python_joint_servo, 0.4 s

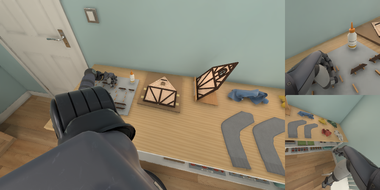R joints 70 122 -48 121 109 -69 6, 324 -487 409, 0 0 -100, 100 0 0, 96, tips 15 -12 123, 21 106 124, 4 106 125, -13 107 122, -28 104 102. L joints -16 37 59 66 67 -61 -25, 295 716 10, 25 -24 -94, -78 -62 -6, 7, tips 17 -30 106, 18 -60 108, 6 -43 74, -10 -40 66, -21 -39 60. Torso joints 745. Base. Head 55 50. Camera 94 63 652, 37 52 -77, 82 -58 0
right.servo_j([1.222, 2.125, -0.831, 2.103, 1.898, -1.202, 0.104])
right.gripper.move(0.096)
right.move_thumb(0.015, -0.012, 0.123)
right.move_index(0.021, 0.106, 0.124)
right.move_middle(0.004, 0.106, 0.125)
right.move_ring(-0.013, 0.107, 0.122)
right.move_little(-0.028, 0.104, 0.102)
left.servo_j([-0.279, 0.637, 1.023, 1.157, 1.165, -1.059, -0.434])
left.gripper.move(0.007)
left.move_thumb(0.017, -0.030, 0.106)
left.move_index(0.018, -0.060, 0.108)
left.move_middle(0.006, -0.043, 0.074)
left.move_ring(-0.010, -0.040, 0.066)
left.move_little(-0.021, -0.039, 0.060)
torso.move(0.745)
base.move(0.000, 0.000, 0.000)
head.move(0.956, 0.874)

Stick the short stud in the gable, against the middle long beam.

left.gripper.move(0.000)
left.move_thumb(0.017, -0.035, 0.106)
left.move_index(0.019, -0.052, 0.108)
head.move(0.955, 0.873)
